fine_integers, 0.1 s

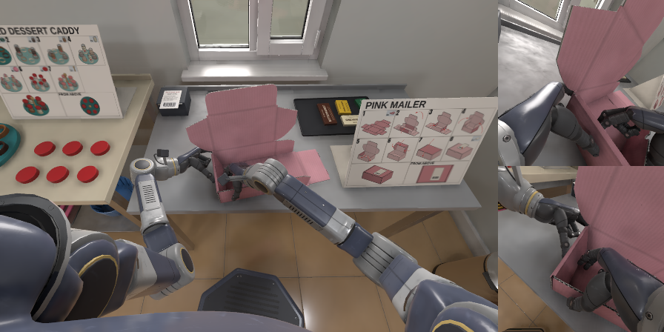R 417 132 798, -20 27 -94, 88 46 -5, 68, tips 16 5 124, 26 89 125, 6 88 125, -9 40 66, -21 39 60. L 486 196 812, 1 -91 -42, -100 -3 4, 96, tips 15 16 121, 24 -99 126, 6 -106 125, -10 -40 66, -22 -39 60. Base. Head 10 57. Camera 103 14 1429, 54 10 -84, 18 -98 0
41657,13248,79819,-14686,-24067,-1892,6846,1566,531,12406,2591,8917,12537,603,8838,12510,-945,4049,6576,-2088,3903,5995,48557,19622,81238,15571,-14743,9512,9600,1472,1555,12146,2403,-9903,12592,608,-10617,12547,-970,-4028,6589,-2153,-3932,5963,0,0,0,1821,9862

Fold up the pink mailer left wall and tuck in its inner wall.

41204,13070,79525,-14546,-24202,-2279,6638,1460,651,12454,3093,8815,12539,569,8869,12539,-947,4051,6490,-2065,3906,6010,48580,19803,81281,15997,-14415,9788,7264,2168,-1161,12752,2385,-9073,12745,600,-10576,12560,-976,-4055,6518,-2130,-3934,5927,9,-3,-2,1821,9862
